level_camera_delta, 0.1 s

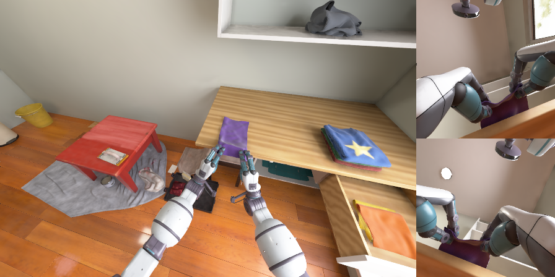R 161 518 396, -13 -32 94, -8 -94 -33, 0, tips 21 47 154, 29 64 155, 6 60 154. L 64 521 428, 57 -31 76, 8 94 33, 0, tips 21 -40 154, 28 -58 153, 6 -60 154. Base. Head 0 46. Camera 1354, 0 72 69, 100 0 0

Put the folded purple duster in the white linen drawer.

R500482499491500502500t504534485i499477490m501492495 L498481499492500502500t503471490i500515493m501508496 B500500500 E500500
